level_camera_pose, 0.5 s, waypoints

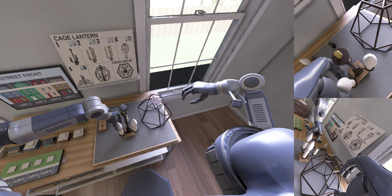R 222 393 349, -32 94 14, -86 -35 37, 36, tips 15 21 124, 23 72 125, 6 72 125, -10 40 66, -21 39 59. L -165 531 266, 15 93 -33, 5 -34 -94, 28, tips 14 -25 124, 24 -68 125, 7 -68 125, -10 -40 59, -21 -40 53. Base. Camera 707, 0 74 68, 100 0 0
R556598337468594514414465537036t500500500i500500500m500500500r500500500l500500500 L459633316515593467505466406028t500500500i500500500m500500500r500500500l500500500 B500500500

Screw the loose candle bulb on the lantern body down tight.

R556598337468594514414465537035l500500499 L459633316508593464485465407034t500504500i500496500m500496500l500500501
